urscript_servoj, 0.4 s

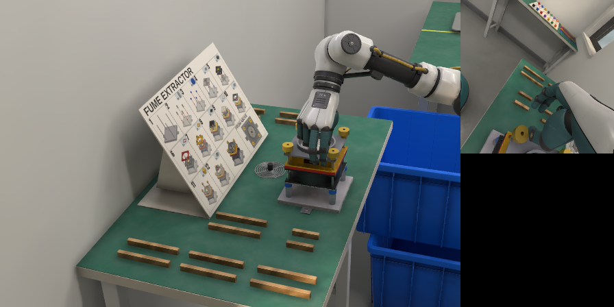R joints 18 32 100 70 -96 -56, 451 -283 159, 1 4 -100, 31 95 4, 31, tips 12 29 123, 24 74 125, 6 75 125, -10 40 66, -21 39 60. Torso joints 438. Base. Camera 464 966 893, 13 -85 -50, -99 -12 -6
servoj([0.3109, 0.5546, 1.7467, 1.2148, -1.6798, -0.9752])
rq_move(174)
set_thumb([0.012, 0.029, 0.123])
set_index([0.024, 0.074, 0.125])
set_middle([0.006, 0.075, 0.125])
set_ring([-0.010, 0.040, 0.066])
set_little([-0.021, 0.039, 0.060])
set_torso([0.438])
set_base([0.000, 0.000, 0.0000])

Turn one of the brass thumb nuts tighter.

servoj([0.3150, 0.6037, 1.7180, 1.2917, -1.7726, -1.1142])
rq_move(139)
set_thumb([0.014, 0.015, 0.125])
set_little([-0.022, 0.039, 0.060])
set_base([0.000, 0.000, -0.0007])
